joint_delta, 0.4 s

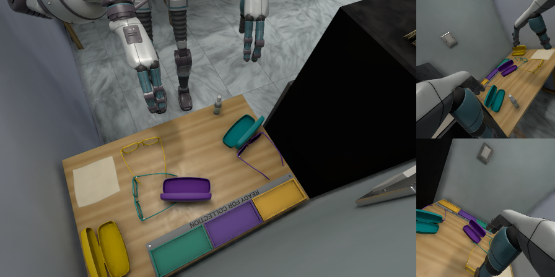R joints 39 25 -41 116 13 -82 38, 660 -35 248, 18 3 -98, 97 18 18, 119, tips 21 -14 152, 30 130 154, 6 130 155. L joints 8 39 -6 136 25 -82 27, 515 264 252, 13 -1 -99, -99 9 -13, 119, tips 21 14 152, 30 -130 154, 6 -130 154. Torso joints 562. Base. Camera 1060 25 743, -42 12 -90, 16 99 6

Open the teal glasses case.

R501499500500500499500500t500500500i500500500m500500500 L529429395477387512511500 B500500500
